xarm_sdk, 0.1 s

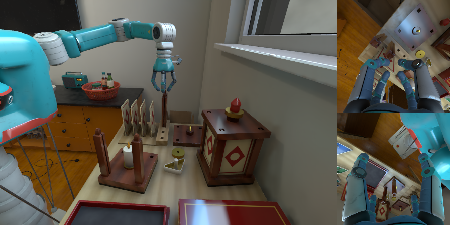R 245 -66 343, 0 0 -100, -9 100 0, 126, tips 0 -73 123, 72 0 123, 0 72 123, -72 0 123. L 444 438 223, 0 0 -100, 96 28 0, 28, tips 0 21 123, 21 0 123, 0 -21 123, -21 0 123. Base. Camera 685 -179 427, -30 85 -43, 94 34 2
right.set_servo_cartesian([244.9, -65.9, 342.6, -180.0, -0.2, -174.7])
right.set_gripper_position(850)
right.move_thumb(0.0, -72.6, 123.2)
right.move_index(72.4, 0.0, 123.3)
right.move_middle(0.0, 72.4, 123.3)
right.move_ring(-72.4, 0.0, 123.3)
left.set_servo_cartesian([444.3, 437.6, 223.2, 180.0, 0.3, 106.4])
left.set_gripper_position(192)
left.move_thumb(0.0, 20.9, 123.2)
left.move_index(20.6, 0.0, 122.8)
left.move_middle(0.0, -20.9, 123.0)
left.move_ring(-20.8, 0.0, 123.0)
base.move(0.0, 0.0, 0.0)

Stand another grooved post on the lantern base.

right.set_servo_cartesian([245.2, -66.2, 342.5, -180.0, -0.2, -174.7])
left.set_servo_cartesian([441.7, 454.2, 220.1, 180.0, 0.2, 106.7])
left.set_gripper_position(193)
left.move_index(21.0, 0.0, 122.9)
left.move_middle(0.0, -21.1, 123.0)
left.move_ring(-21.0, 0.0, 122.9)
